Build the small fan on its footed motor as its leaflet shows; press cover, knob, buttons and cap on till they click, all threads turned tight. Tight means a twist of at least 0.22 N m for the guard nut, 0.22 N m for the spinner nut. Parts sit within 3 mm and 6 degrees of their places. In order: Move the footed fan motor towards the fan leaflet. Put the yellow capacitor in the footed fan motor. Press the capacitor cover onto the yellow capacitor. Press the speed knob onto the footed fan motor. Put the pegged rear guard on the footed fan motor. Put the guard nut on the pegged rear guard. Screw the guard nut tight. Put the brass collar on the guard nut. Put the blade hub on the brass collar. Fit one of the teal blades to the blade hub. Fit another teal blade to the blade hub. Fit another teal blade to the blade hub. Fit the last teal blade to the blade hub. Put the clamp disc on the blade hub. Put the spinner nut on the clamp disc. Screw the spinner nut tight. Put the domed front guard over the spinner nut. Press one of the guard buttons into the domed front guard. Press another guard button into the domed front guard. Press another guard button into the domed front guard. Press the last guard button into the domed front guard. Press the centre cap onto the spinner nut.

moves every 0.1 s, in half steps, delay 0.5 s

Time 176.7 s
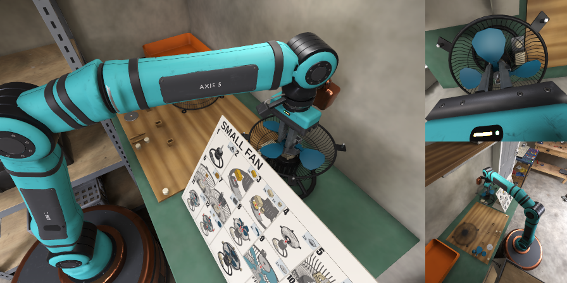C548 R545620356500600500443500582015

hold
R497498501501500498510
hold
hold
hold
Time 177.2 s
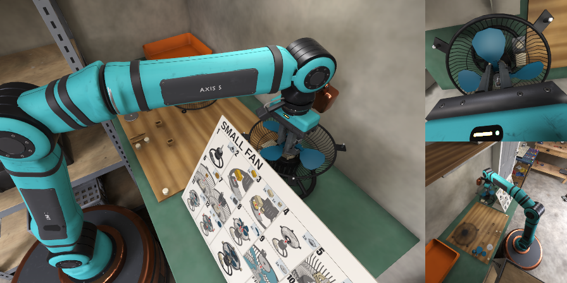C548 R545622356500600500443500582015

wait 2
R496478501
R493460502500498500500
R482446511500496500500
R467448525500490500497
R438466550500480500500
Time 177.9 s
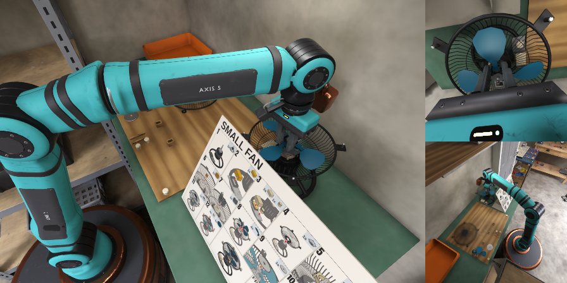C548 R545622356500600500442500582025

R412488571500472500500
R389508591502466501500
R376518599502462501500
R371522604502460501500
R368522605502458501500
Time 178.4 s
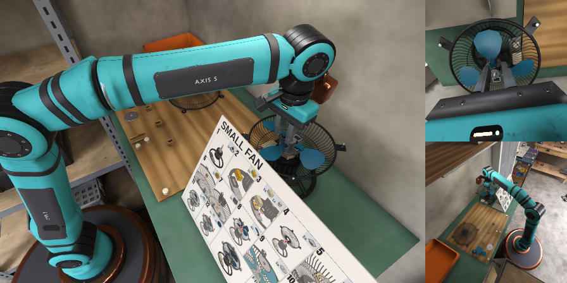C548 R542616358500600500440500580025

R367522607502458501500
R367522607502458501500
R367522607502458501500
R367522607502458501500
R367520607504458501500
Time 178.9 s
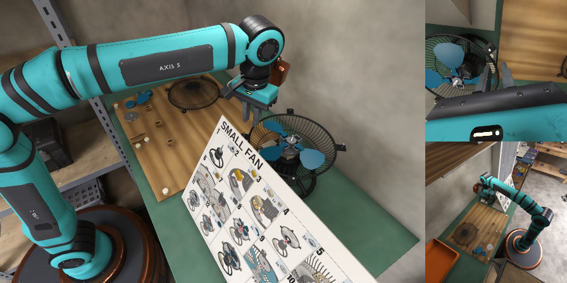C548 R521617375500600500423500564022

R367522607504458501500
R367522607504460501500
R368522605502458501500
R368522605502458501500
R368522605502458501500
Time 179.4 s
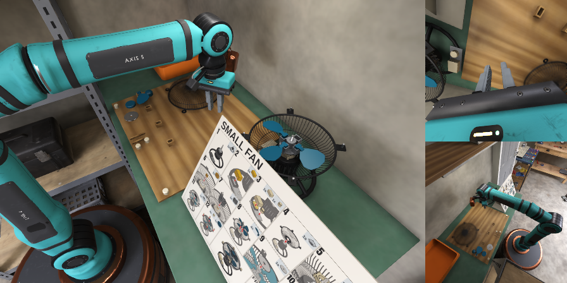C548 R496622396500600500408500539022

R367522607504458501500
R367522607504460501500
R367522607504458501500
R368522605502458501500
R368522605501458503500
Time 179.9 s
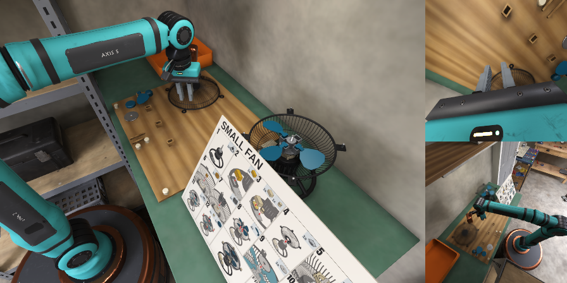C548 R471627417500600501401500512022

R368522605501458503500
R367522607503458503500
R370522606504458501500
R376528599504460501500
R390534589502462501500
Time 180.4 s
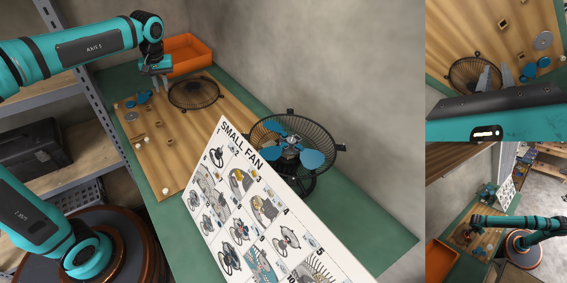C548 R445632438500600502401501484022

R416538568501472503500
R444538543
R472528523
hold
R496504501502500501500
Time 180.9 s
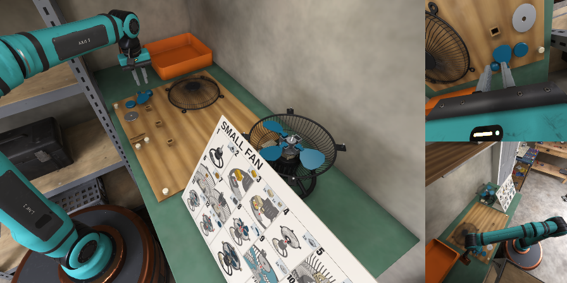C548 R421637458499600503410500457022

hold
hold
hold
R501496498
hold
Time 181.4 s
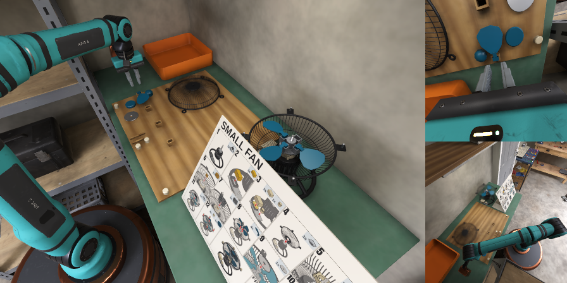C548 R412643466498600503414500448022

R503496497
hold
hold
R501496496
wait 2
R499510496
R500522494
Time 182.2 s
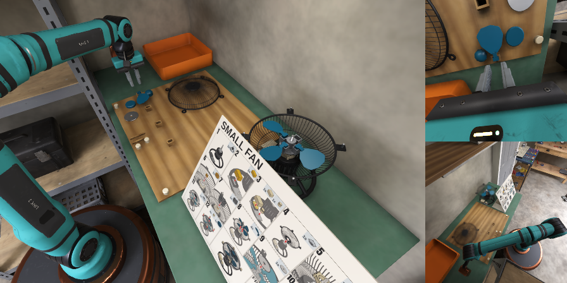C548 R412643466498600503414500449022

R500540494
R500550494
R499550496
R499542496
R499528497
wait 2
